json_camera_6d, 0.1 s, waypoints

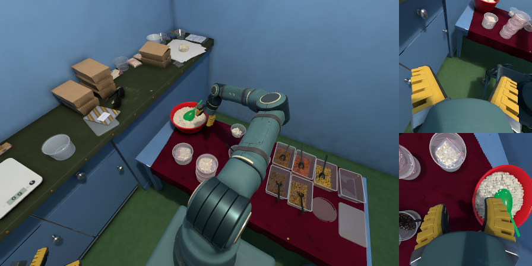R 24 -78 976, -38 65 66, -66 -69 29, 62. L -426 388 547, 22 -23 95, 96 19 -18, 87. Camera 916, 0 -63 -78
{"right": {"position": [0.024, -0.078, 0.976], "rotation": [-0.645, 0.324, -0.692, -0.661, -0.691, 0.292], "gripper": 0.062}, "left": {"position": [-0.426, 0.388, 0.547], "rotation": [0.141, -0.953, -0.268, 0.964, 0.193, -0.181], "gripper": 0.087}}

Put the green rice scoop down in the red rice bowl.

{"done": true}
